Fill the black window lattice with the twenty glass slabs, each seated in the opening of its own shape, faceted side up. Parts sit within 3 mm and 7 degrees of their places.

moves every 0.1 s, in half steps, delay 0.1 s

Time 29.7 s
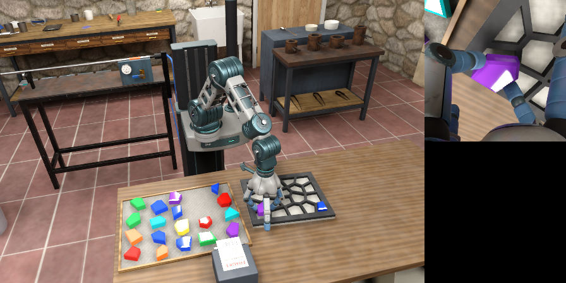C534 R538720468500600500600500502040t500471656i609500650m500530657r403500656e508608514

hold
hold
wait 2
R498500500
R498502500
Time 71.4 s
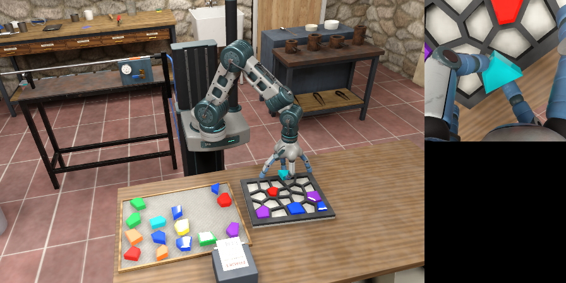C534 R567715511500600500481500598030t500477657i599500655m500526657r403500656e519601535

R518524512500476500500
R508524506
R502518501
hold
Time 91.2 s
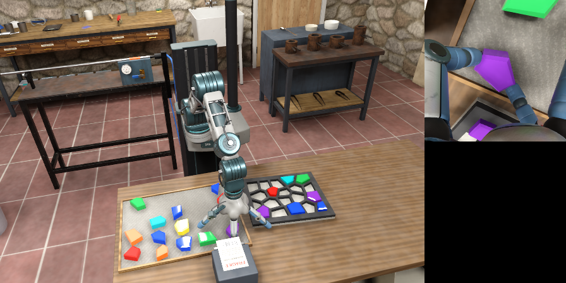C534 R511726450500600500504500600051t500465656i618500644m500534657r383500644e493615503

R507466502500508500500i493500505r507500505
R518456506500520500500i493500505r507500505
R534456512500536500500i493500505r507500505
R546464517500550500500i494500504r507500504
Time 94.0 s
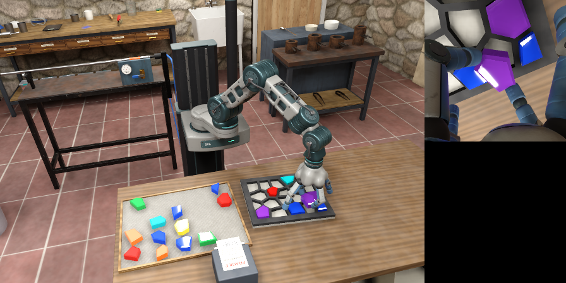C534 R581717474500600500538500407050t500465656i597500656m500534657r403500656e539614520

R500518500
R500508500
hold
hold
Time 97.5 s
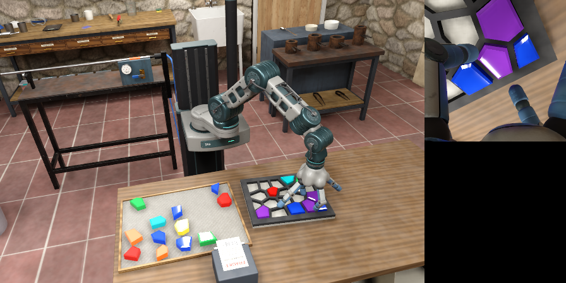C534 R581717474500600500533500406064t500459658i622500640m500541658r378500640e540615520

R496482499i501500499
R489466497t500502500m500498500r499500499
R468452489500498500500t500505498i499500501m500491497r501500501
R443446479500496500500t500501500i500500499m500499500r500500499
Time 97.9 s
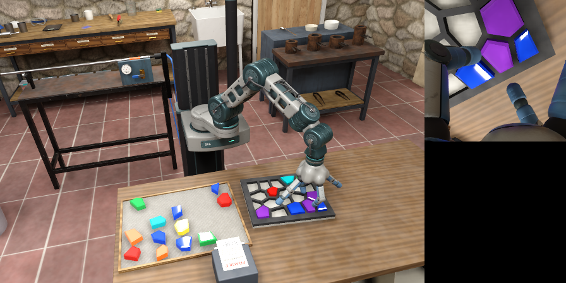C534 R580713474500600500533500406055t500463657i624500638m500537658r376500638e538613521

R413452468500494500500t500501500r500500499
R396466463500492500500i501500499r499500499
R384482457500492500500
R379494456500492502500r500500501
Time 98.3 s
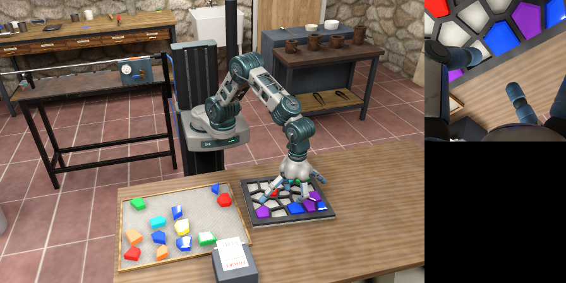C534 R561704467501600499538499407052t500464657i624500638m500535658r376500638e527607521

R378500457502492501500
R379500456502492500500
R378500457500492500500
R378500457500492502500
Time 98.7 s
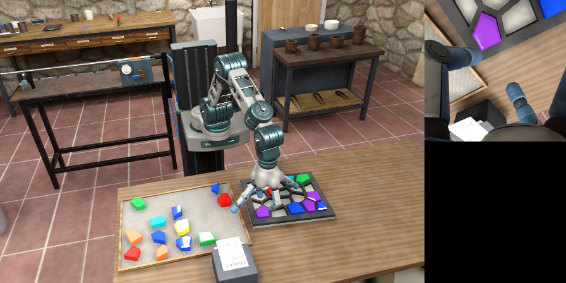C534 R536704458501600500543500410052t500464657i624500638m500535658r376500638e512605517

R380500458500492502500
R379500456500492500500
R378500457500492500500
R378500457498492500500
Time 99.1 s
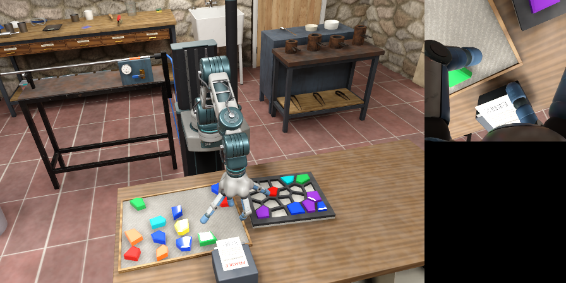C534 R510704449500600500549500413052t500464657i624500638m500535658r376500638e499605512

R380500458498492500500
R380500458500492500500
R379500456500492502500
R379502456499492502500
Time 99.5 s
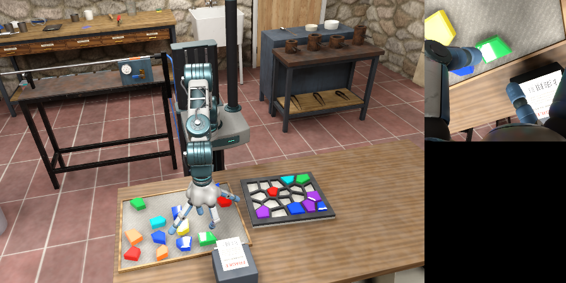C534 R485704440501600500554500416052t500464657i624500638m500535658r376500638e486608506

R382508458498492500500
R384516459500492500500
R400534464500494500500
R420548471498496500500
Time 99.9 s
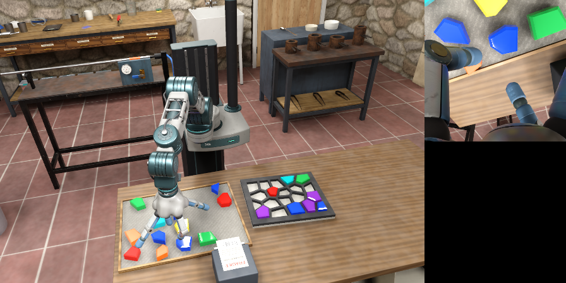C534 R460706431500600501560500420052t500464657i624500638m500535658r376500638e472616499

R448554480498496500500
R468552489
R486542493
R493528498
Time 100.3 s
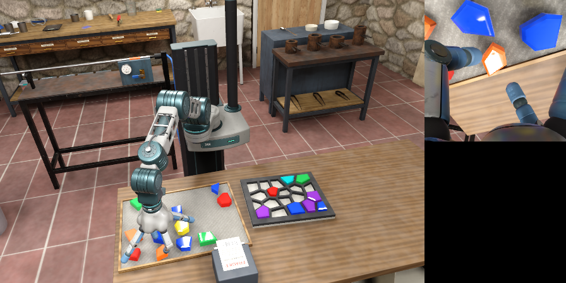C534 R450717427501600501562500421052t500464657i624500638m500535658r376500638e464625493

R498514500
hold
hold
hold
hold
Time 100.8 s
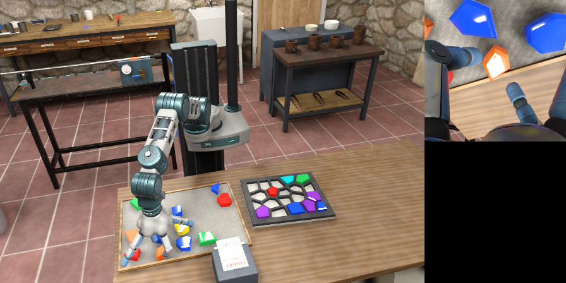C534 R449720427500600500561500421052t500464657i624500638m500535658r376500638e464627492

R500514500500498500500t500504501m500494500
R500528502
R500532500t500505500
R500524500t500506500m500494500
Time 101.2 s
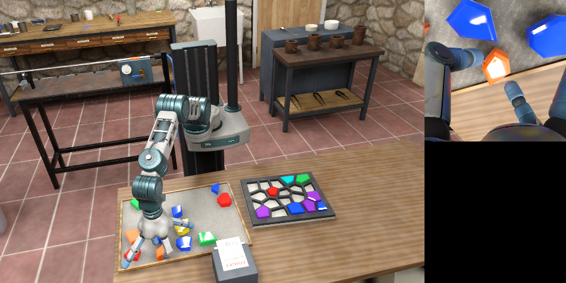C534 R449723427500600500562500422044t500468658i624500638m500531658r376500638e464628492

R500512500t500506500m500494500
Rt500506500m500494500
Rt500506500m500494500
Rt500506500m500499500
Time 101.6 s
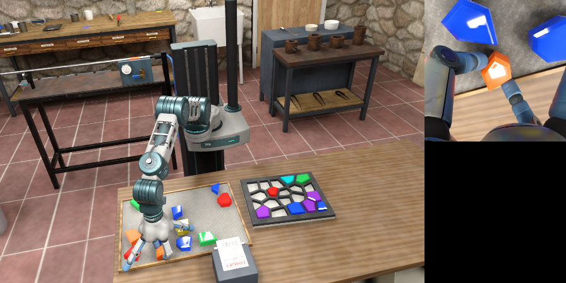C534 R450726427500600500562500422032t500474658i624500638m500525658r376500638e463630491

Rt500508496i498500502m500488494r501500501
Rt500515492i493500506m500476487r504500503
Rt500520488m500466480r507500506
Ri493500506m500468481r507500506
Rt500519490i493500505m500468481r507500505
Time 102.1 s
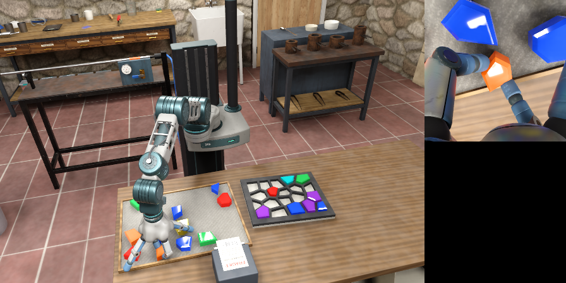C534 R449726427500600500562500422028t500477657i620500642m500524657r380500641e463630491

Ri493500505r507500505
R500496500i493500505r507500505
R500486500i493500505r507500505
R504472501i493500505m500467481r507500505
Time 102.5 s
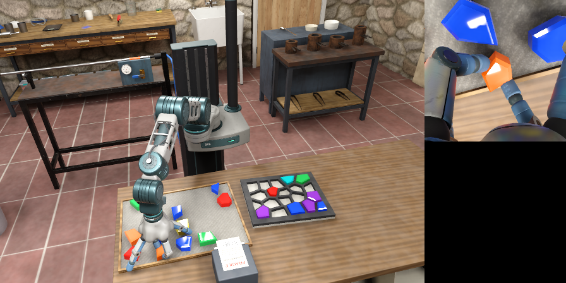C534 R449726427500600500562500422028t500478656i612500648m500524657r388500648e463630491

R519456512t500518491i493500504r507500504
R539446525500504500500
R571450542500508500500
R595464556500512500500i497500501r504500502
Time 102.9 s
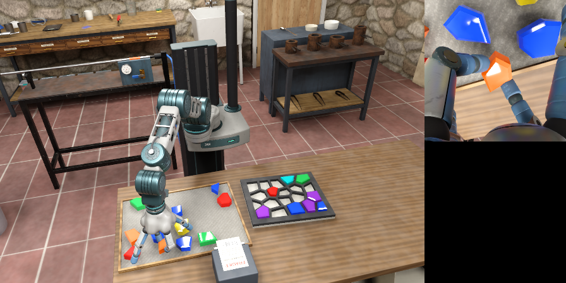C534 R453718430500600500561500421028t500478657i604500653m500524657r396500653e466623495

R609480565500514500500i496500502r504500502
R613492570502514500500
R613498570502514500500i496500502r503500501
R613500570502514500500
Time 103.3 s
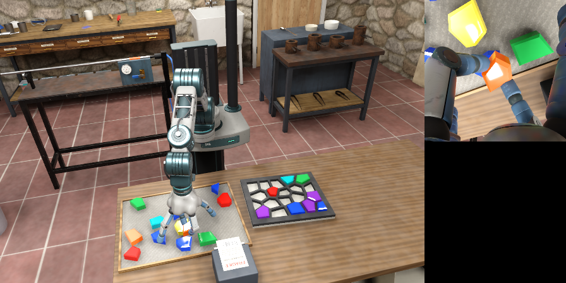C534 R472713441500600499554499416028t500478657i601500654m500524657r399500654e479610505

R615500570502512500500r502500501
R615500570502512500500
R612498568502514500500
R612498568502514500500
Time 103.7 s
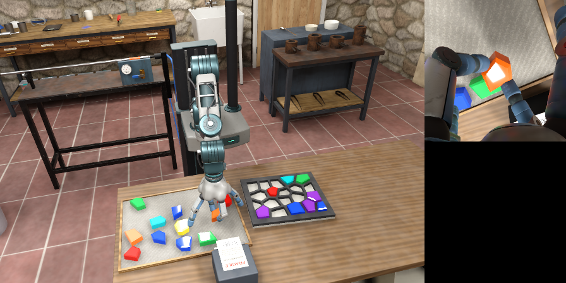C534 R499713457500600499545499411028t500478657i598500656m500524657r402500656e492603515

R614500568502514500500
R615500570502512500500
R613500570500512500500
R613498570500514500500
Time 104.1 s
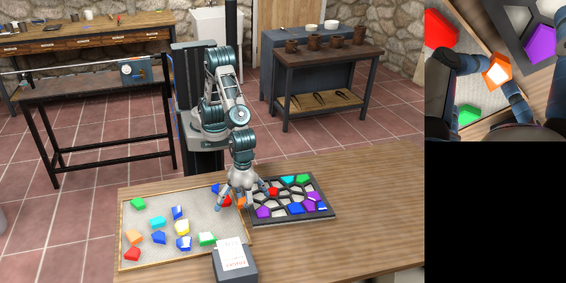C534 R523713472500600500535500406028t500478657i598500656m500524657r402500656e505600524

R613500570502514500500
R610502567501512498500
R601508563501512498500
R591512555500510500500
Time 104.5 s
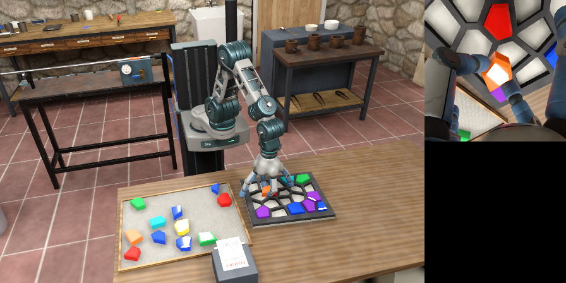C534 R546713486500600500526500403028t500478657i598500656m500524657r402500656e518599532

R571522542500508500500
R549528529500506500500
R524528514
R509524504
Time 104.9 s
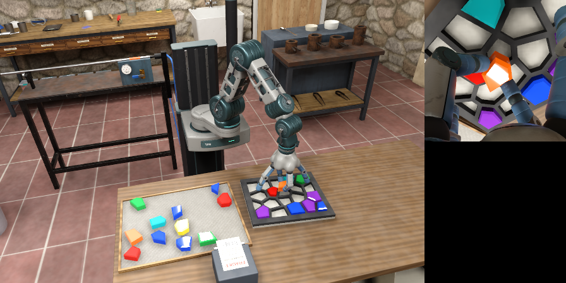C534 R561717496499600500519500402028t500478657i598500656m500524657r402500656e528601534

R500514500m500467480
hold
hold
hold
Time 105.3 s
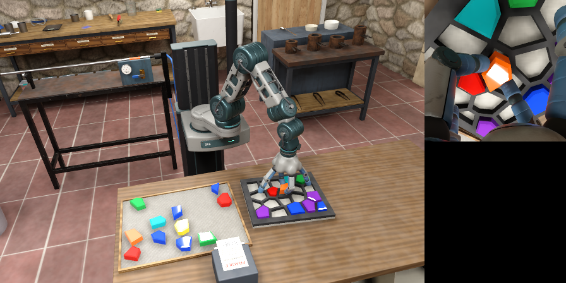C534 R563721497499600500519500402028t500478657i598500656m500524657r402500656e531602533

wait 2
R498502500
R498504500
R500506500
R500508500
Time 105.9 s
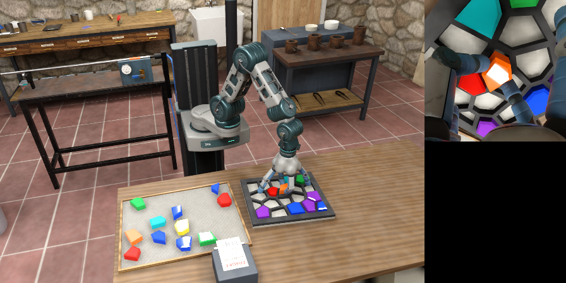C534 R562721497500600500519500402028t500478657i598500656m500524657r402500656e531602533

R500508500
R500508500
R500508500
R500506500
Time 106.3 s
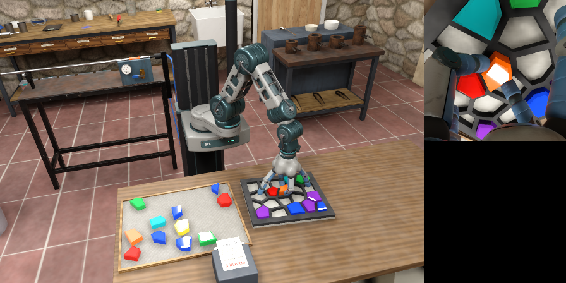C534 R563723497500600500519500402028t500478657i598500656m500524657r402500656e531603532

hold
hold
Rt500509496m500482491
Rt500499500m500499500
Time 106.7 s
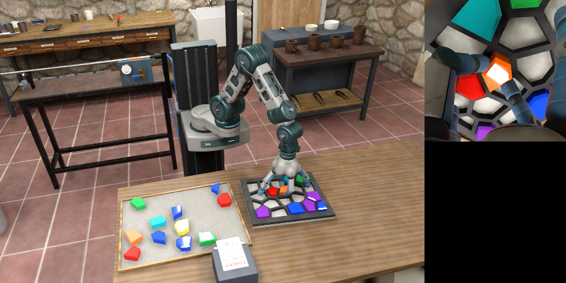C534 R563724497500600500519500402028t500477657i598500656m500524657r402500656e532603531

Rt500498500m500502500
Rt500497500m500505500
R500502500t500496500i508500496m500506500r492500496
Rt500495500i515500491m500506500r485500491
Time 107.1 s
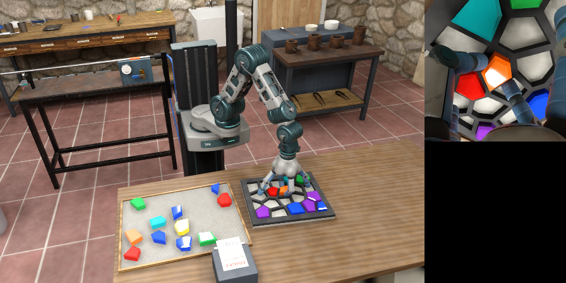C534 R563724497500600500519500402034t500474657i598500656m500527657r402500656e532603531

Ri517500490r482500489
Rt500498500i516500489m500501500r484500489
R500494500i513500490r488500491
R500484500i509500492r491500493
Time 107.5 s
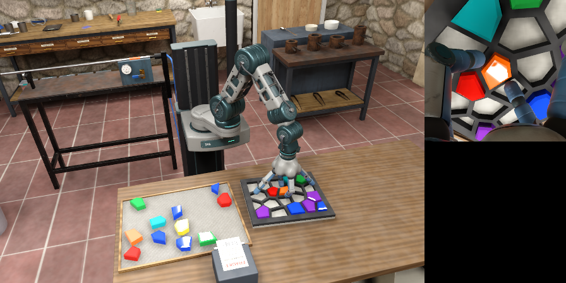C534 R563724497500600500519500402043t500469657i616500645m500531657r384500645e532603531

R498474500i506500495r494500495
R498468500
R500472500
R500486500
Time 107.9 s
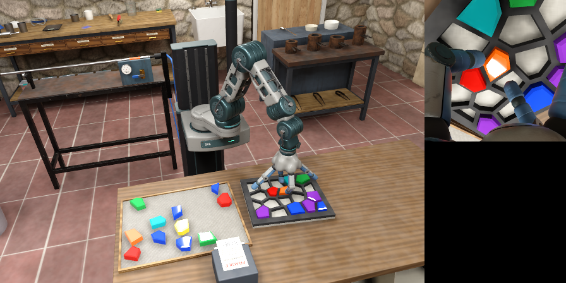C534 R562718497500600500519500402043t500469657i624500638m500531657r376500639e530602534

hold
hold
hold
R489488499500504500500t500495500m500505500
R476476494500510500500
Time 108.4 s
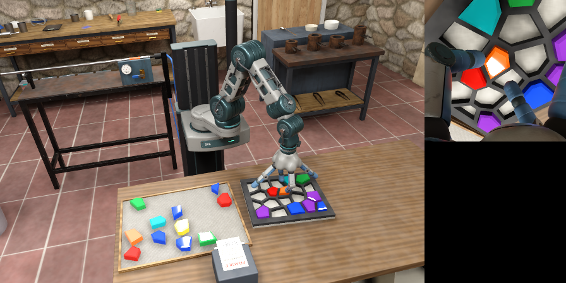C534 R562717497500600500519500402043t500469657i624500638m500531657r376500638e529601535

R449472488500522498500
R426476484500532500500t500498500
R401484478500542500500
R384490474502548500500
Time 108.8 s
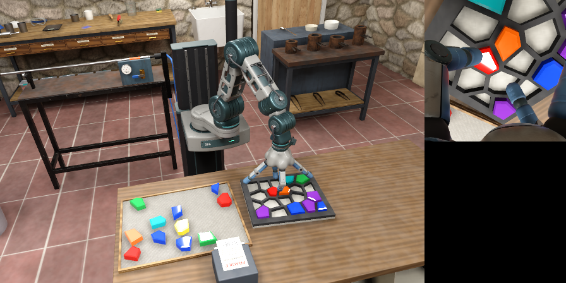C534 R553712494500600499505499400052t500464657i624500638m500536657r376500638e521598537

R376496474502552500500
R376498474500552502500
R376500474500552502500
R375500472500552502500
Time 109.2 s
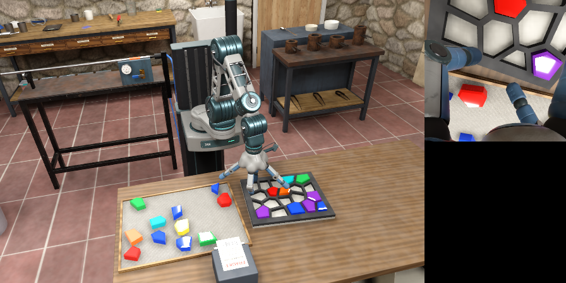C534 R528711489500600500469500405053t500464657i624500638m500536657r376500638e509596538

R375500472500552500500
R375500472500552500500
R376500474500552502500
R375500472500552502500
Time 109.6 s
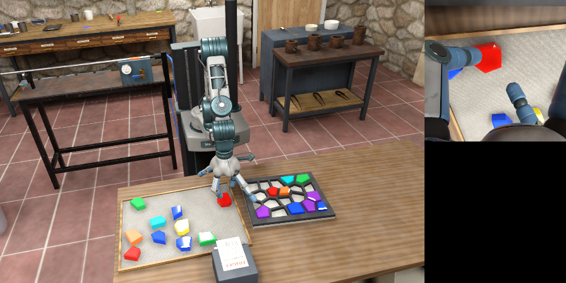C534 R502711483501600500435500424053t500464657i624500638m500536657r376500638e497596535

R378500473500552500500
R380504473498550500500
R391512476499544502500
R406518481500538502500
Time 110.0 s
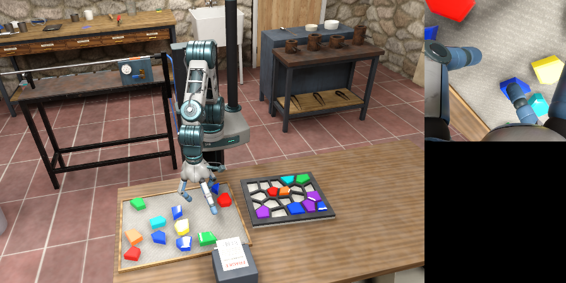C534 R476711478501600500412501453053t500464657i624500638m500536657r376500638e486597529

R426526486500530500500
R446530489498522500500
R469528493498514500500
R488522495
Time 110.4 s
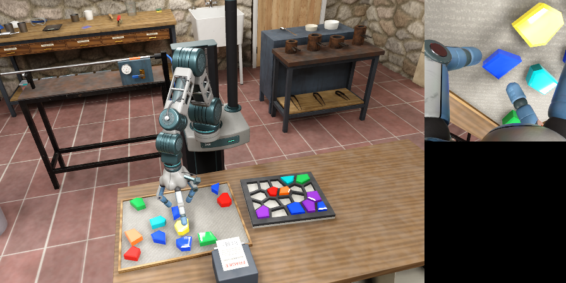C534 R459717474501600500403501474053t500464657i624500638m500536657r376500638e477600522

R498512499
R500504500500500502500
hold
hold
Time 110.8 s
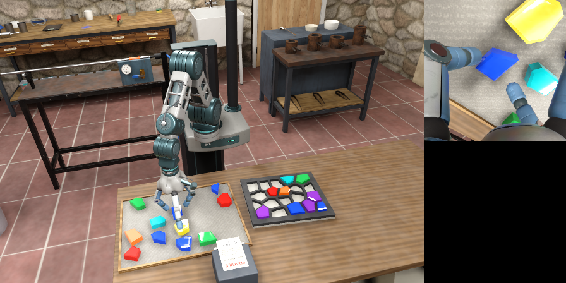C534 R458720474500600500403500477053t500464657i624500638m500536657r376500638e475601519

hold
R500514500t500504500m500495500
R500528500
R500532500t500504500m500495500
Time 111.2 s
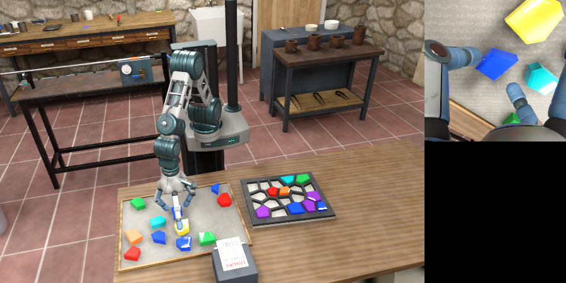C534 R458720474500600500403500477053t500464657i624500638m500536657r376500638e475602519

R500524502t500504500m500495500
R500512502t500504500m500495500
Rt500504500m500495500
Rt500504500m500495500
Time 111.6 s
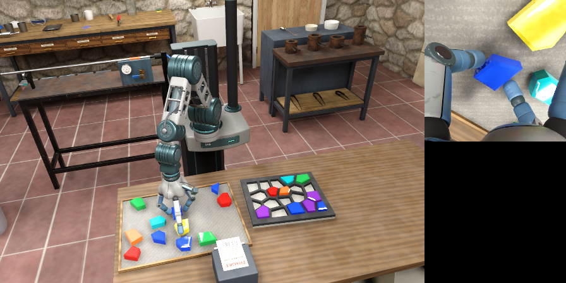C534 R458726474500600500403500477040t500470657i624500638m500529657r376500638e474604515

Rt500504500m500495500
Rt500504500m500500499
Rt500504499m500492497
Rt500511495i497500503m500480491r503500503
Rt500517490i494500506m500469483r506500506
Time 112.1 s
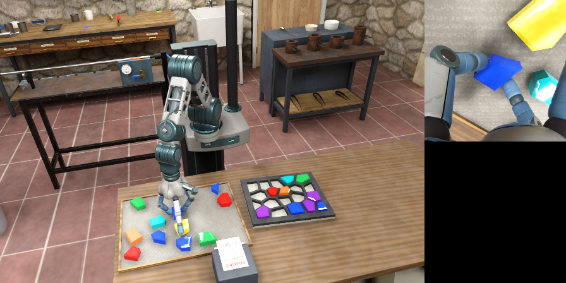C534 R458726474500600500403500477034t500474658i624500638m500527658r376500638e474604515

Rt500519490i493500506m500469482r507500506
R500492500t500520490i492500506m500469482r508500506
R500480500t500519491i493500506r507500506
R509464502500494500500i493500505r507500505
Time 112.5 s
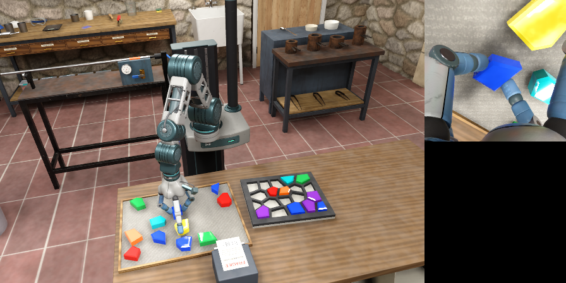C534 R458725474500600500403500477030t500475656i616500645m500524657r384500645e474604516

R526452506500482500500i493500505r507500505
R552450511500466500500
R577458518500450500500i495500503r505500503
R594472519500440500500
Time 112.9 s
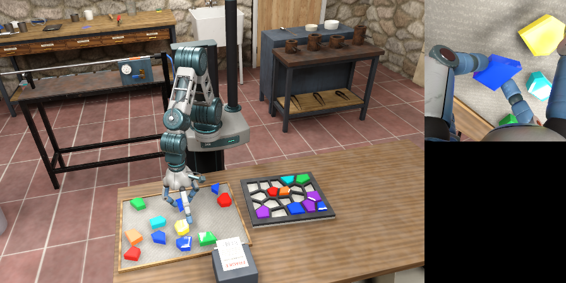C534 R465715475500600499408500461030t500475656i609500650m500524657r391500650e479599523

R598486520502436500500i496500502r504500502
R598494520502434500500i496500502r504500502
R598498520502434500500i496500502r504500502
R599500522500436500500i496500502r504500502
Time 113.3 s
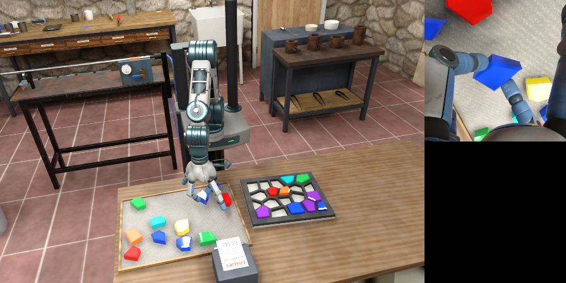C534 R483713479500600500432500427030t500475656i604500653m500524657r396500653e489597530

R598500520500436500500i496500502r504500502
R598500520501436498500
R598500520501436498500i496500502r504500502
R599500522500436500500
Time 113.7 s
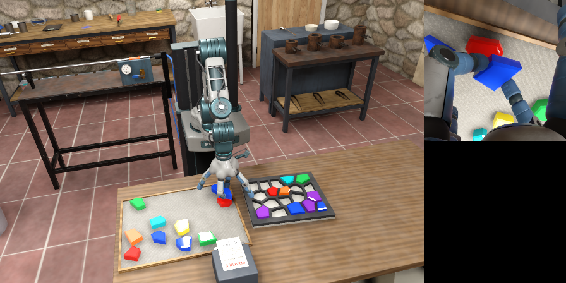C534 R507713484500600500478500402030t500475656i600500655m500524657r400500655e497596534

R601498522500436500500
R601498522500436500500
R598500520500436498500
R598500520500436498500
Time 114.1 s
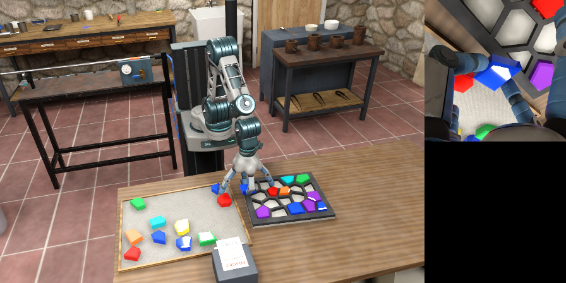C534 R527713489500600500525500403030t500475656i598500656m500524657r402500656e506596535

R598498520500436500500
R598498520500436500500
R598500520500436498500
R598500520501434498500
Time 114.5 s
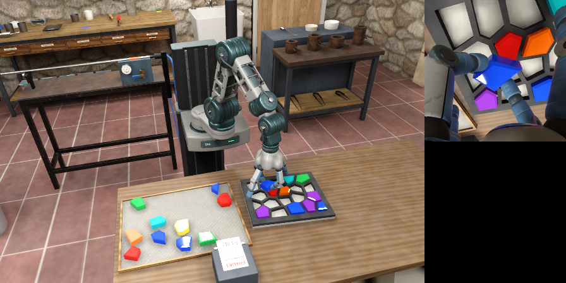C534 R548712493500600500567500426030t500475656i598500656m500524657r402500656e515598535

R599500522500434500500
R598500520500436500500
R597502523500436498500
R592506520500440498500
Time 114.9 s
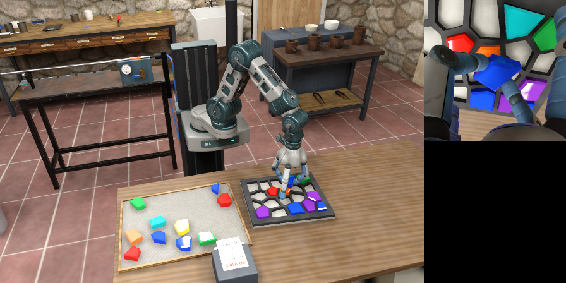C534 R569713497500600500594500465030t500475656i598500656m500524657r402500656e526601534

R583510518500446498500
R570516515500454500500
R552524511500466500500
R534528506500478498500
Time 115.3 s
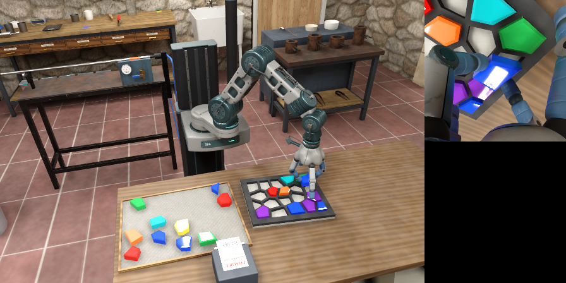C534 R585716501499600501600501502030t500475656i598500656m500524657r402500656e538605534

R515526502
R502518501
hold
R498502500
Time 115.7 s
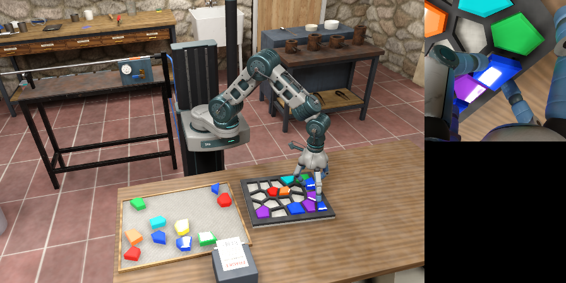C534 R589720502500600500600500509030t500475656i598500656m500524657r402500656e542609532

hold
hold
Rt500517493i508500495m500468481r492500495
Ri512500494r488500494
Ri512500493r488500493
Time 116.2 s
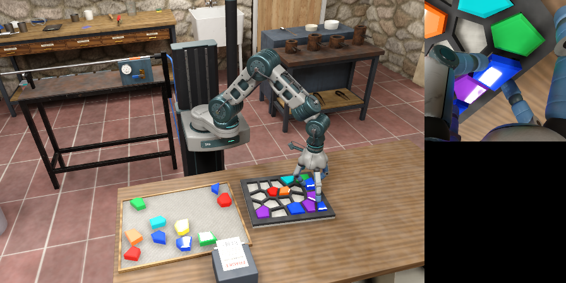C534 R588721502500600500600500509030t500475656i599500655m500524657r401500655e542609532

Ri512500492m500469482r488500492
Ri505500496m500470482r495500496
Ri504500497r496500497
Ri504500497r496500497
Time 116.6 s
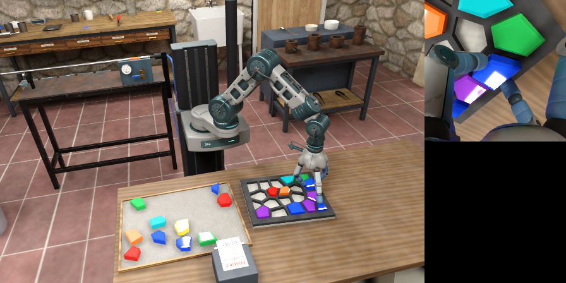C534 R588721502500600500600500509030t500474657i613500647m500523657r387500647e542609532

R500498500498498500500t500519491i506500495r494500495
hold
R500500500500500500500
hold
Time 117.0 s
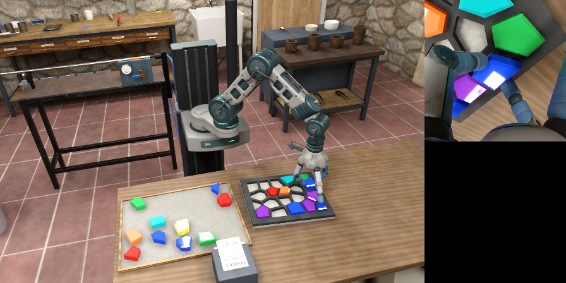C534 R588720502500600500600500509030t500474657i618500643m500523657r382500643e542609533

hold
hold
hold
R502500500
R502504500
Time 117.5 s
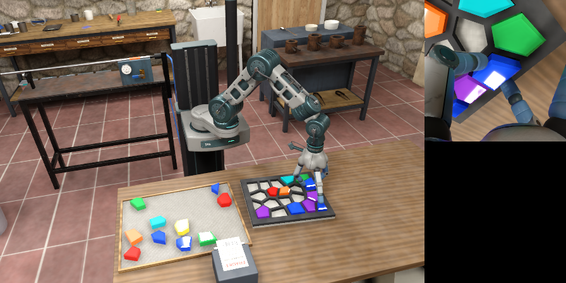C534 R588721502500600500600500509030t500474657i619500642m500523657r381500642e542609532

R502506500
R500506500
R500506500
R500508500
